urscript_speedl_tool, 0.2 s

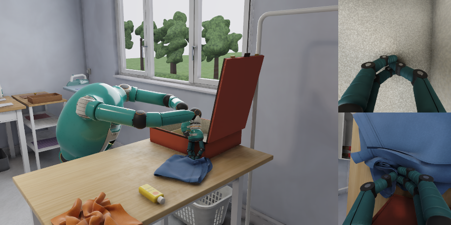R 137 590 1354, 1 87 -50, -73 34 59, 0, tips 0 -3 144, 12 14 147, -12 10 149. L 131 606 1566, 25 93 -27, -72 0 -69, 0, tips 0 -4 139, 12 -2 144, -12 10 137. Base. Camera 624, 0 25 97, 100 1 0

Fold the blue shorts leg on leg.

speedl(in_tool([0.009, 0.000, -0.004, -0.01, 0.04, 0.03]), a=5) # right
rq_move(255) # right
set_thumb([0.000, 0.000, 0.000]) # right
set_index([0.000, 0.000, 0.000]) # right
set_middle([0.000, 0.000, 0.000]) # right
speedl(in_tool([0.000, 0.000, 0.000, 0.00, 0.00, 0.00]), a=5) # left
rq_move(254) # left
set_thumb([0.000, 0.000, 0.000]) # left
set_index([0.000, 0.000, 0.000]) # left
set_middle([0.000, 0.000, 0.000]) # left
set_base([0.000, 0.000, 0.00])
